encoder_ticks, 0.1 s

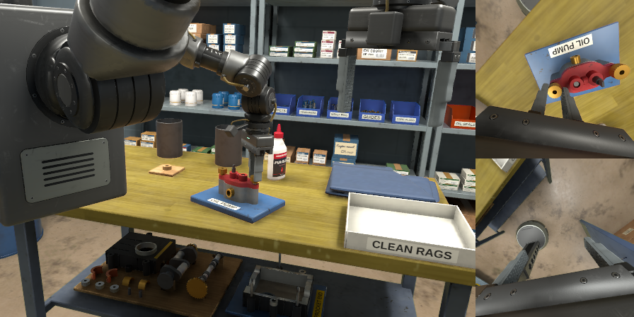R joints 5 135 7 121 -72 43 130, 329 -481 1347, 0 0 -100, 0 -100 0, 110. L joints 101 -14 -129 51 -62 34 -44, 619 -3 1073, 0 0 -100, 41 91 0, 25. Torso joints 887. Camera -160 -701 1422, 68 67 -28, 71 -71 3
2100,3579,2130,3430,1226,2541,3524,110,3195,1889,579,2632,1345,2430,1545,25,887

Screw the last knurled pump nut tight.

2101,3578,2130,3431,1226,2539,3524,110,3200,1886,566,2637,1359,2439,1232,0,888
